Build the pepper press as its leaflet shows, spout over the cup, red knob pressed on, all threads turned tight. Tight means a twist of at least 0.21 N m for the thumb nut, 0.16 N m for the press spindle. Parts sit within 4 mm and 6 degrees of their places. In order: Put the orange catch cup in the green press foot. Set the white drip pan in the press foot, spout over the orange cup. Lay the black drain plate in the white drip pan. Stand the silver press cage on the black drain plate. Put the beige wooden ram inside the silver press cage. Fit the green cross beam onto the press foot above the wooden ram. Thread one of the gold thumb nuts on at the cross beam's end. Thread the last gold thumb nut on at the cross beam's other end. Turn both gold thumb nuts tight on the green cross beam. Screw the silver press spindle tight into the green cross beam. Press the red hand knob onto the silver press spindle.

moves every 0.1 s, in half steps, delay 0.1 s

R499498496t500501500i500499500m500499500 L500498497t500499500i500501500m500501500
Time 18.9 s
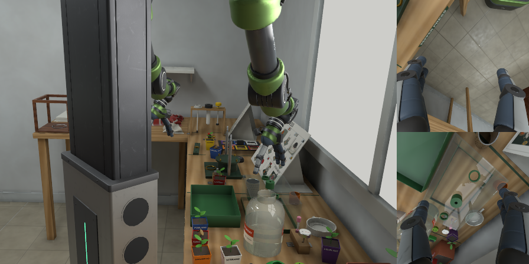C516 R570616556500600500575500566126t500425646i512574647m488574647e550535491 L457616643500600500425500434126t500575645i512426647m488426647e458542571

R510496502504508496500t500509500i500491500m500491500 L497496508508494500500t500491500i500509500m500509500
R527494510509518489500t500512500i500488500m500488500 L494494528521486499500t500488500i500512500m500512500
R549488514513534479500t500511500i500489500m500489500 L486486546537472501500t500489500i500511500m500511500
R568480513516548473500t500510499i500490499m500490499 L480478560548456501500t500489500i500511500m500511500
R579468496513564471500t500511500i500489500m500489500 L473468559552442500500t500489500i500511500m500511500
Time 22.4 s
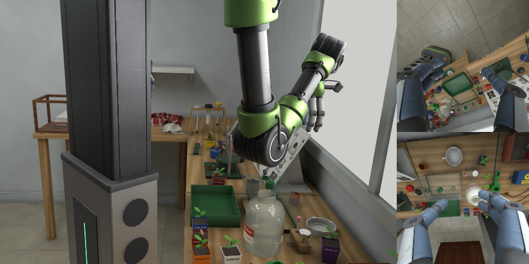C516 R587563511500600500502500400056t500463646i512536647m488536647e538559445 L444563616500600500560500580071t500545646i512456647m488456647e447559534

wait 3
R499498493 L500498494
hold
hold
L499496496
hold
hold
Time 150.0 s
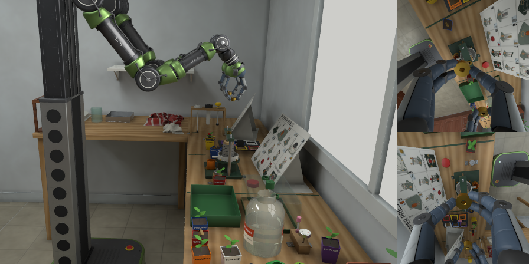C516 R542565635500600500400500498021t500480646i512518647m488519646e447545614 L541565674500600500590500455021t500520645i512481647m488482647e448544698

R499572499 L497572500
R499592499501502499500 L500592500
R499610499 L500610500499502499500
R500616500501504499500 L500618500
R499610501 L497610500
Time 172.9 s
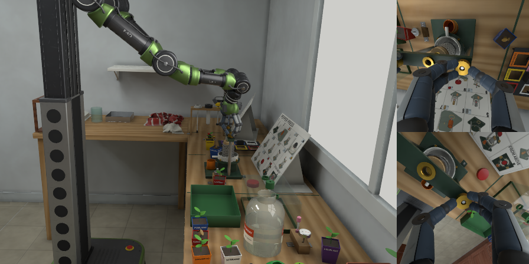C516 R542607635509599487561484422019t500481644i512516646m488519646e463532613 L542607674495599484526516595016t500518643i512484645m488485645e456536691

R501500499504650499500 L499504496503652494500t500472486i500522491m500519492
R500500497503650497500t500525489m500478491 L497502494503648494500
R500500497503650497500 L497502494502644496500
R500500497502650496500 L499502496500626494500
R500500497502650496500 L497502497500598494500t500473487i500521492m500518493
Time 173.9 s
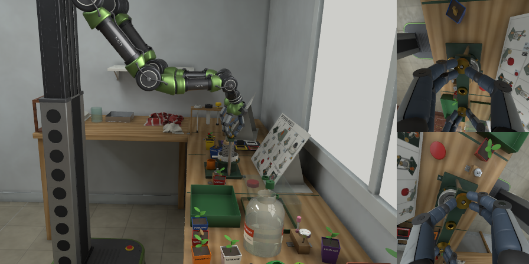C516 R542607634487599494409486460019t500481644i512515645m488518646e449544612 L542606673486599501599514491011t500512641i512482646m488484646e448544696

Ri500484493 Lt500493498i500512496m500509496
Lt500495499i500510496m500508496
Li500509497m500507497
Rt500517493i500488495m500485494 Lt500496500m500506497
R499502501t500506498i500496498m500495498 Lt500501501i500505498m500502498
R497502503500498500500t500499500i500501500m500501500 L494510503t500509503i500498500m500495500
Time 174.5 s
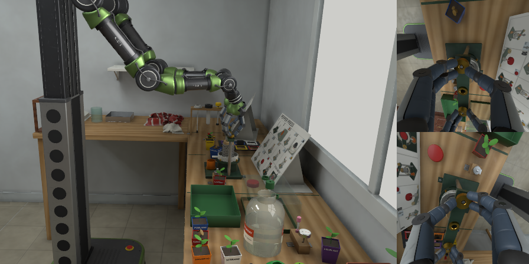C516 R542607634487599494408486462020t500481644i512516646m488519646e449544612 L542606673487599501599513491012t500512642i512482646m488484646e448544696

R497502503500496500500t500498500i500501500m500501500 Lt500515504i500492500m500490501
R497502503500494500500t500497500i500502500m500502500 L494510503499496501500t500516504i500491500m500490501
R497500503500490500500t500496500i500503500m500503500 L497510503499494501500t500516504i500492501m500493501
R497496503500478500500t500494500i500508500m500505500 L500498503500492500500t500506501i500497500
R497492503500442500500t500496501i500508500 L499492501500486500500t500501500
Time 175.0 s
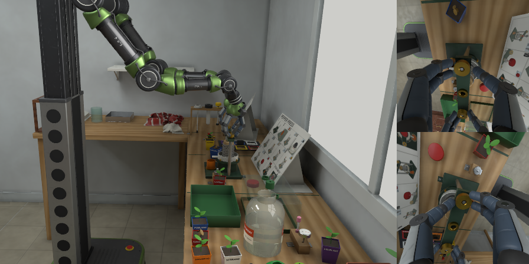C516 R542608635488599493411486457030t500475644i512522646m488523646e449544612 L542608674486599501599514493039t500530646i512473647m488474647e448544696

R494492503500402500500i500507501 L496492501501474499500t500498499
R494492503500372500500i500502501 L496492501500438500500t500498500
R494494503501360501500 L494494503500400500500
R497494503503354500500 L497496503500372500500
R496496501503354500500 L498496504501360499500
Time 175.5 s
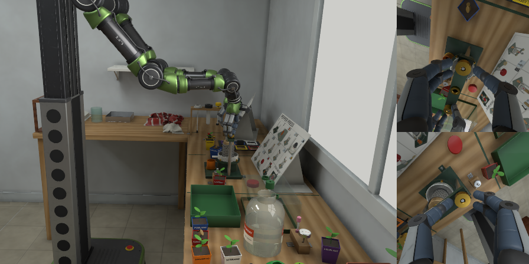C516 R542607635495599485469484406036t500473645i512527647m488526646e454541611 L541607674486599494591515538037t500528646i512473646m488474647e449543694

R494496503503352500500 L497498506501354499500
R493498501501354501500 L496498504501354499500
R492498500501354501500 L496496504503352500500
R493496498501354501500 L494496503503354500500
R493496498501352501500 L494496503501354501500
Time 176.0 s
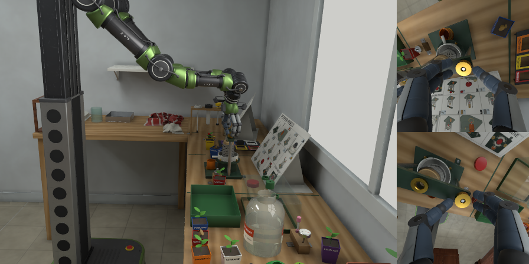C516 R541607635510599488564485425036t500473645i512527647m488526646e463532613 L541607674498599485516515598037t500528646i512473646m488474647e457535690

R493496498500352503500 L491498503501354501500
R493496498500352503500 L493496501501352501500
R492496497500354503500 L492496500501352501500
R493496496499354501500 L492496500501352501500
R493496496499354501500 L490496501501354501500
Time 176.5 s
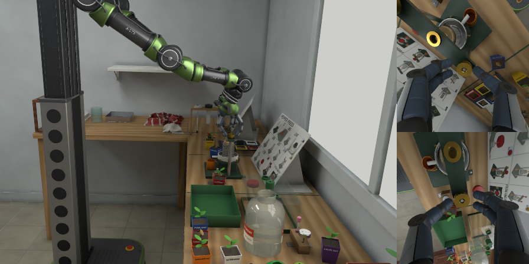C516 R542607634515599502598485515036t500473645i512527647m488526646e469523617 L541607673511599490425515564037t500528646i512473646m488474647e468523690

R494496497499352501500 L490494498500354503500
R496496496499352501500 L490494498500354503500
R496496496499352501500 L493494498499352501500
R497496497497354500500 L493496498499352501500
R497496497497354500500 L494496497499352501500
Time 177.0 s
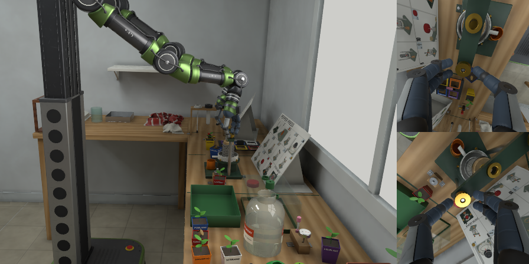C516 R542607634506599514538485591036t500473645i512527647m488526646e463530619 L541607673514599505406515469037t500528646i512473646m488474647e468524694

R499498499497354500500 L494498497499354501500
R499498499497352500500 L497498497499354501500
R501498499497352500500 L497498497499354501500
R501498499497354500500 L500498497499352501500
R500498500499354499500 L499498499499352501500
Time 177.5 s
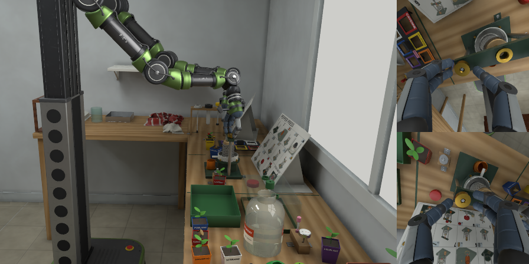C516 R542607634491599511442486580036t500473645i512527647m488526646e454539618 L541607673503599515477515404037t500528646i512473646m488474647e459535698

R500498503499354499500 L500498500499354499500
R500498503500358497500 L500498500499354499500
R501496501500382497500 L500498500499354499500
R501498499500412497500 L501498501499358499500
R500498500500446497500 L501498499499384499500
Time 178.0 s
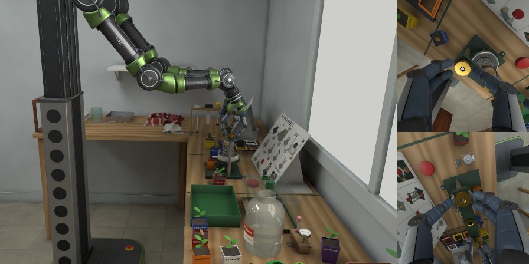C516 R542606635486599500401486504036t500473645i512527647m488526646e449544614 L541606673489599511570515430037t500528646i512473646m488474647e450543698

L501498499499414499500
L501496499499450499500
hold
hold
hold
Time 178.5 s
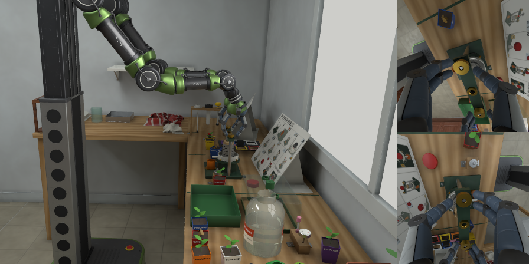C516 R543607635487599499401487493036t500473645i512527647m488526646e448545613 L542606673487599505591514461037t500527646i512473646m488474647e449544697

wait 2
R497500497500500503500t500504500i500495500m500495500 L496502501501502499500t500494500i500504500m500505500
R497502497 L496504501
Rt500504500i500494500 L494506500501504499500t500494500i500504500m500505500
R497502500500502500500t500504500i500494500m500495500 L496504498500506500500t500496500i500504500m500505500
R497502500500504500500t500504499i500496499m500497499 L496502498500510500500i500504500
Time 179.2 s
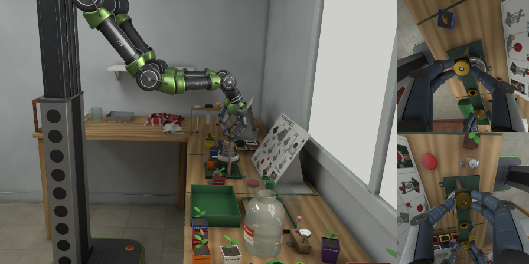C516 R543607634485599499401485493027t500477645i512521647m488522646e449544613 L542607673488599506591514460026t500521646i512477646m488479647e448544697

R497502500500506500500t500518493i500486495m500486495 L497500500500518500500t500499500i500504501
R497500500500512500500t500530484i500476489m500475490 L497500500500554500500t500485494i500510497m500510496
R499500499500522500500t500531483i500475489m500474489 L496500498500594500500t500472486i500519492m500519492
R497498497500558500500t500530483i500475488m500474488 L494498497500626500500t500472486i500520491m500519492
R496498496500598500500t500531482i500473487m500472487 L493498498500642500500t500478490i500517493m500515494
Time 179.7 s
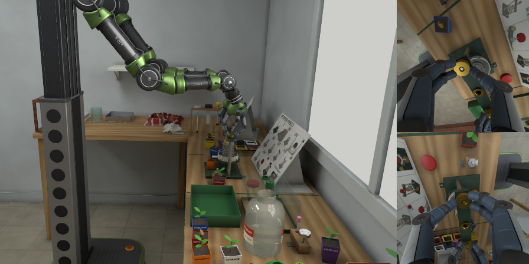C516 R543607634485599500401485501019t500482643i512517646m488519646e449544614 L541608673490599510572515433019t500518644i512480646m488483646e450543698

R494498497499628499500t500532482i500472487m500471487 L494496500499648499500t500480491
R493498496497642497500t500533480i500472486m500470486 L494496500497648500500t500479490
R493498496496646498500 L494496500497648500500t500478490i500518493m500516494
R494500497496648498500 L496496501499648501500
R494498497497648500500 L496496501499648501500t500477489i500519492m500518493
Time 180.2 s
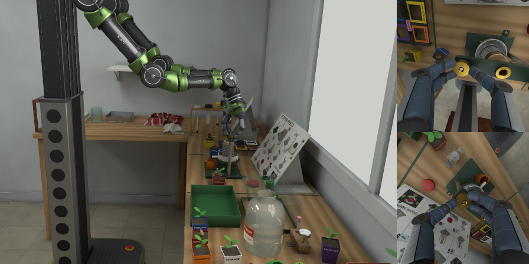C516 R542607634490599512438485577018t500482643i512517645m488519645e454539617 L540608673503599515482515403019t500517644i512480646m488482646e459535698

R493498498497648500500t500532481i500473487 L496496501499648501500
R493498498497648500500 L497496503499648501500
R494498500497648500500 L497496503499650501500i500520492
R494498500497648500500 L497496503501650501500
R494498500499646501500 L499496501501650501500t500476488m500518493
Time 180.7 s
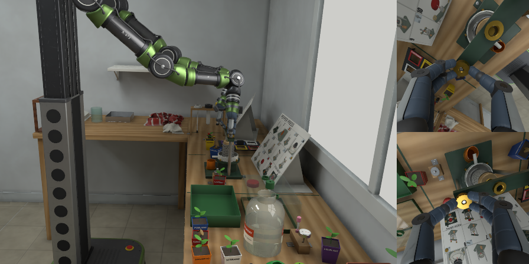C516 R541608634507599513543485589018t500482643i512517645m488518645e464528620 L540608674515599504404515475019t500518644i512480646m488483646e468523694

R496498501499646501500 L499496501501648501500
R496498501500648503500t500532482m500472487 L499496501501648501500
R496498501500648503500 L499496501501648501500t500475488i500521492m500519493
R497498503501650501500 L500496500503650500500i500521491m500519492
R497498503501648499500 L499496499501650499500
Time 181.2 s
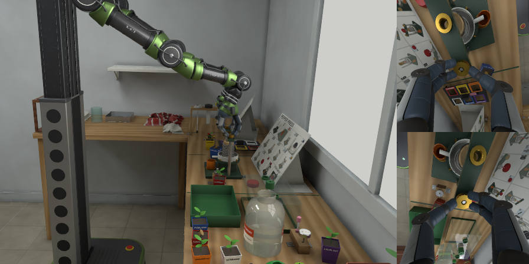C516 R541608635514599502597486520018t500482643i512517645m488518645e471520618 L541608675511599491422515561019t500518644i512480646m488483646e468522690

R499498501501648499500 L499496499501650499500
R499498501501648499500 L500496497501650499500
R500498500503650500500i500474488 L499496496504648499500
R500498500504650499500 L499496496503648497500
R500498500503650497500 L499496496503648497500
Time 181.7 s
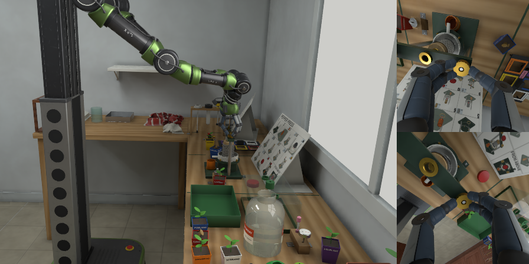C516 R541608635509599488568485428018t500482643i512517645m488518645e464531613 L542608675498599485511515598019t500518644i512480646m488483646e458535690

R501498499503648497500 L497496494503650497500
R501498499503648497500 L496496496502650496500
R500500497503650497500 L496496496500650497500
R502500496502650496500 L496496496500644497500
R500500494502650496500 L497496497500620497500
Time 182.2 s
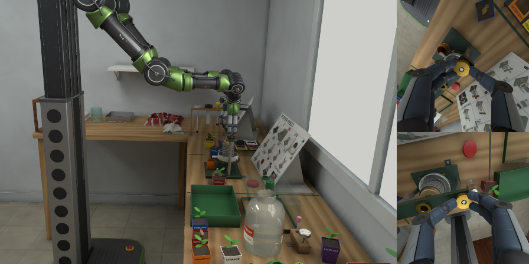C516 R542608635494599485473484405018t500482643i512517645m488518645e454541611 L542608674486599494590515541019t500518644i512480646m488483645e449543694

R500500494502642496500t500531483i500475488 L496496498500588497500
R499498496502618496500 L497496500500554497500
R499500496502586496500
R499500499502550496500i500476489m500474488
hold
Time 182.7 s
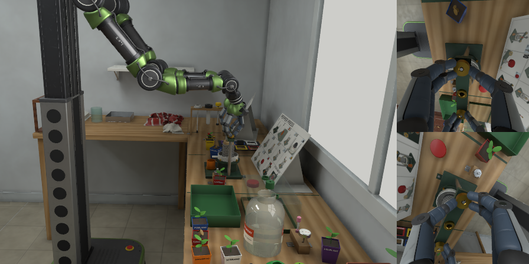C516 R542608635486599494411484456018t500482643i512516645m488518645e449544612 L542608673486599502599514492019t500518644i512480646m488483645e448544696

hold
hold
R497498500499502499500 L496496501500500500500i500522491
hold
hold
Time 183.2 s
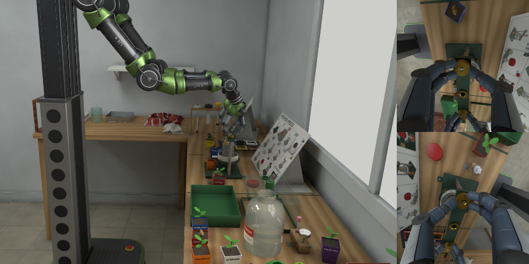C516 R542608635486599495409485462018t500482643i512516645m488518645e449544612 L542608673486599502599514491019t500518644i512480646m488483645e448544696

hold
R497500500500498497500t500516493i500487495m500486495 Lt500487495i500512496m500510497
Rt500499500i500499500m500499500 L497498503t500499500i500501500m500501500
R497500500501496499500t500499500i500501500m500501500 Lt500501500i500499500m500499500
R497500500500494500500t500498500i500502500m500502500 L497498503500498500500t500502500i500497500m500497500
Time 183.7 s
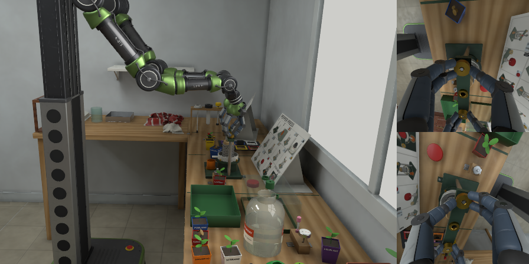C516 R542608635487599494409486462022t500479644i512518646m488520646e449544612 L542608673486599501599514491022t500520645i512479646m488482646e448544696

R499500501500490500500t500498500i500503500m500503500 L499498501500496500500t500503500i500496500m500496500
R497498503500478500500t500498500i500503500m500503500 L499496501500492500500t500504500i500495500m500494500
R496494504500442500500t500498500 L499494501500486500500t500505500i500497500m500494500
R494492503500402500500t500500499 L497492500500474500500
R494492503500372500500t500499500i500503500m500502500 L496492501500438500500
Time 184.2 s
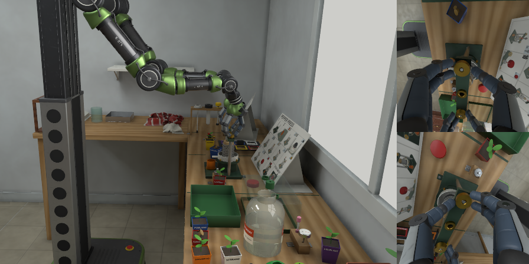C516 R542608635488599490423485439028t500477643i512521646m488523646e450544612 L542608674486599500599514499034t500526645i512474646m488475646e448544696

R494492503503358500500t500498501i500504500m500502500 L496494504500400500500t500501501
R496494501503354500500t500497501 L496496504500372500500
R494496503503352500500t500498501 L497496506501358499500
R494496503503352500500t500498501i500501501m500501501 L497498506501354499500m500500501
R493496501503352500500i500501501 L496498504501352499500
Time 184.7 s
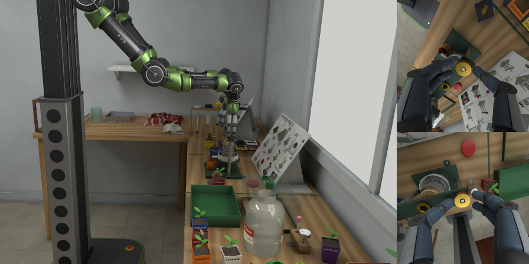C516 R541607635501599485510484402034t500474645i512525646m488525646e457537611 L541607674490599490569515571036t500527646i512474646m488474646e452540693

R493496501504352502500t500499501 L496496504501352499500
R493496498503352503500m500501500 L494496503501352499500
R493496498501352501500 L493496501503352500500
R492496497501352501500 L493498501501352501500
R492496497501352501500 L493496501501352501500
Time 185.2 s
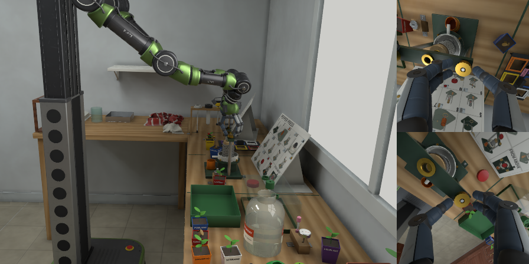C516 R541607634513599494589485458036t500473646i512526647m488526647e467527614 L541607674504599486475515596036t500527646i512474646m488474647e462530689

R492496497500352503500 L492496500501352501500
R493496496500352503500 L492494500501352501500
R494496497499352501500 L490494501501352501500
R494496497499352501500 L492494500499352501500
R496496496499356501500 L490496498499352501500
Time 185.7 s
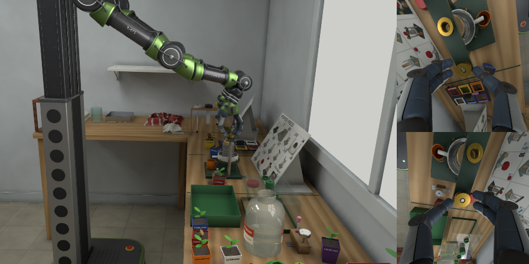C516 R542607634512599508582486555036t500473646i512526647m488527647e469523619 L541607673514599496405515528036t500527646i512474646m488474647e470520691

R493496496499380501500 L492496497499352501500
R494496497499412501500 L492496497499358501500
R494496497499448501500 L494496497499382501500
R496498498500472500500 L493496498499414501500
L494496500499450501500
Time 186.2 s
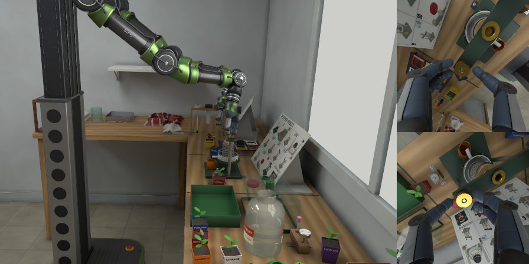C516 R541607634504599513537487592036t500473646i512526647m488527647e464529620 L541607673512599508419514443036t500527646i512474646m488474647e465527695

R497498500
L497498500
hold
hold
hold
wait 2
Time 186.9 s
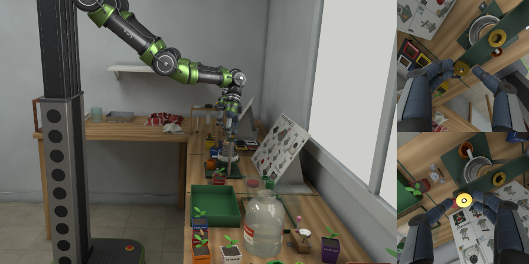C516 R542607634504599513536486592036t500473646i512526647m488527647e464529620 L541607673511599509425514435036t500527646i512474646m488474647e465529696

R494498500 L496496501
hold
hold
R496496498
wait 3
R496500498499502499500t500505500i500495500m500495500 L494500500t500494500i500504501m500506500
R496502498
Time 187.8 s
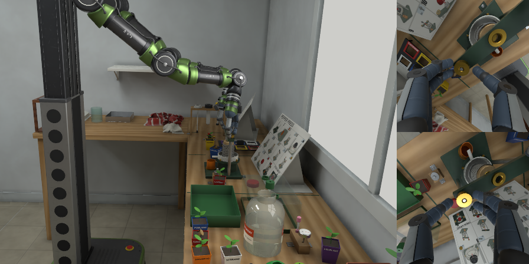C516 R541607634505599513536486592032t500475646i512524647m488525647e463530620 L540607673511599509425514435031t500524646i512476647m488476647e464529696

R494504500t500505500i500495500m500495500 L494502500500502500500t500494500i500504501m500506500
R494504500501504499500t500505500i500494500m500495500 L496502501500504500500t500495500i500506500m500505500
Rt500504500i500499500m500495500 L496502501500508500500t500495498i500504498m500504498
R496502498500508500500t500511496i500491497m500492497 L494500500500518500500t500485494i500512496m500512496
R496500498500518500500t500523488i500480492m500481492 L496500501501556499500t500481491i500515494m500515494
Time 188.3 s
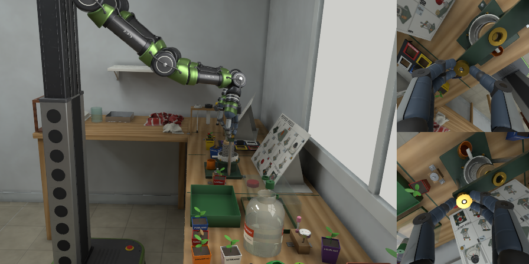C516 R541608634506599513538486591022t500481645i512521647m488520647e463530620 L540608673511599509423514438021t500519645i512480646m488480646e465528696

R496500498500534500500t500531482i500473488m500474488 L494498503501596499500t500480491i500516494m500517494
R494498500500568500500 L496498504501626499500t500478490i500518493m500519493
R494498503500604500500t500532481i500470486m500470486 L496498504500640500500t500473486i500523491m500523490
R494498503500630500500t500533480i500469485m500469485 L497498506500644500500t500469483i500526489m500527488
R496496504500642500500t500533479 L497496506501646501500t500468481i500527488m500528487
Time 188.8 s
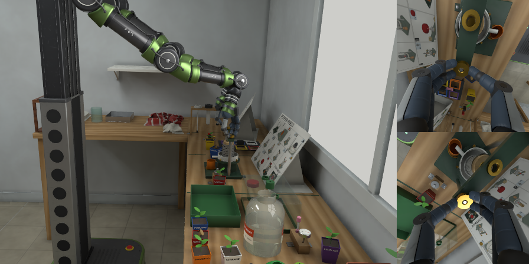C516 R541608634512599509577485562018t500483643i512519646m488519646e468524619 L540608674515599498402515511019t500517644i512481646m488481646e470521692

R496496504500644500500 L498496504501648501500
R497496503501646501500 L500496503503648500500
R497496503501646501500 L500496503503648500500t500468481
R499496501503648500500t500535478i500469484m500469484 L500496500501648499500i500528487m500529486
R500496503501648499500t500536477i500468483m500468483 L500496500501648499500
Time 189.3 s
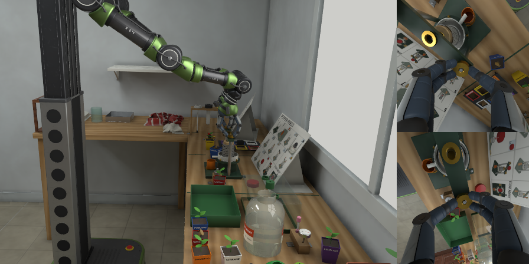C516 R541608635513599493590485459018t500483643i512518646m488519646e468525615 L541608675505599486467515593018t500517644i512481646m488481646e464528690

R501496501501648499500 L500496500501644499500
R500496500501646499500 L499496499503630497500t500467480
R501496499503644497500 L499496499503612497500
R501496499503626497500 L497496497503592497500
R500496497503604497500 L497496497501576499500
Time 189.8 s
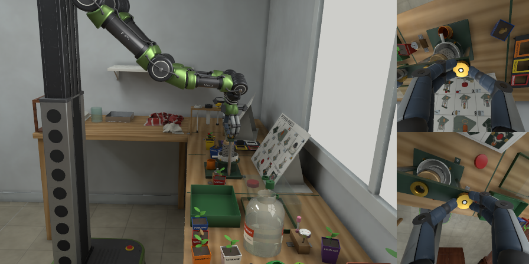C516 R541608636503599485525485404018t500483643i512518646m488518646e459536611 L542608675494599487539514591018t500517644i512481646m488481646e455537691

R500496497501582499500 L497496497501564499500
R499496496501568499500 L497496497500554500500
R497496497500558497500 L496496498499540499500
R497496497500550497500 L494496497499526499500
R497496497499534499500
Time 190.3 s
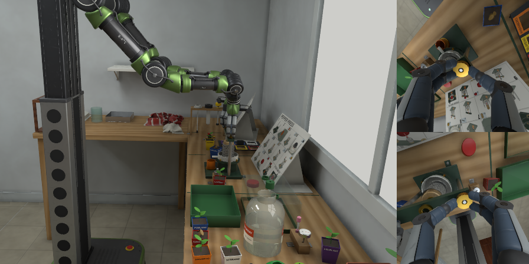C516 R542608636497599487478486403018t500483643i512518646m488519646e454540611 L542608675490599490568514572018t500517644i512481646m488481646e452540692

R497496497499520499500
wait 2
Ri500468483m500467482
hold
R494496497499508499500
R496496496499518499500
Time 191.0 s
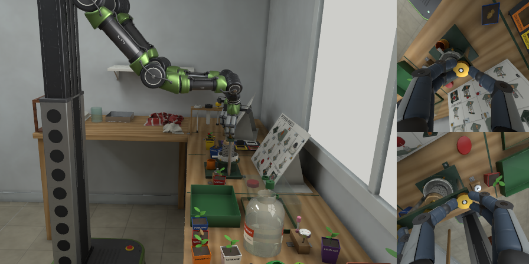C516 R542608635496599487471486405018t500483643i512518646m488519646e453541611 L542608675490599490569514571018t500517644i512481646m488481646e451541693

R497496497500528500500
R497496497500534500500
R497496497499530499500
R496496496499522499500
R494496497
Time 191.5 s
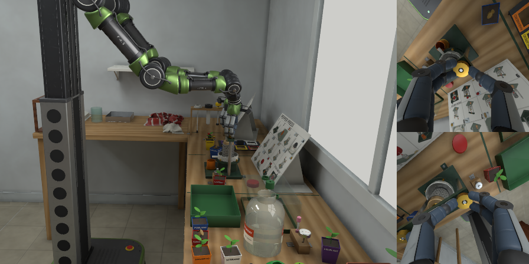C516 R542608635493599488456486411018t500483643i512518646m488519646e452542611 L542608675490599490569514571018t500517644i512481646m488481646e451541693

hold
R494496497499504499500
hold
R494496497499504499500
R494496497499516499500
R496496498499530499500
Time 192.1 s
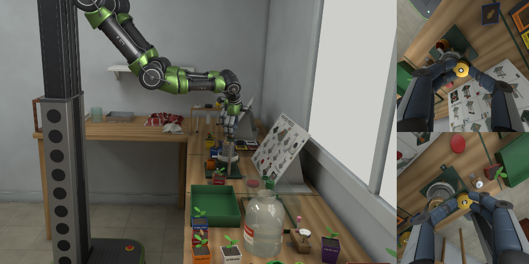C516 R542608635493599488452486413018t500483643i512518645m488519646e452542611 L542608675490599490569514571018t500517644i512481646m488481646e451541693

R497496497499540499500i500468483m500466481
R497496497499544499500
R496496496499534499500
hold
Rt500537476i500467482m500465480
